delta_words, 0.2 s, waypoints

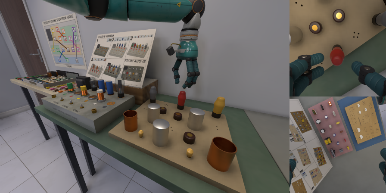R 383 -97 -241, 0 100 0, -66 -1 75, 126, tips 0 -75 146, 12 74 147, -12 74 147. L 151 114 419, 0 100 0, -36 0 93, 42, tips 0 30 146, 12 -29 147, -12 -29 147. Base. Head 49 23. Camera 236, 0 39 92, 100 0 0

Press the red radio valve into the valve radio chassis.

R left 1 L right 9 down 12 away 1 tipright 1 open 1t500500500i500500500m500500500 B500500500
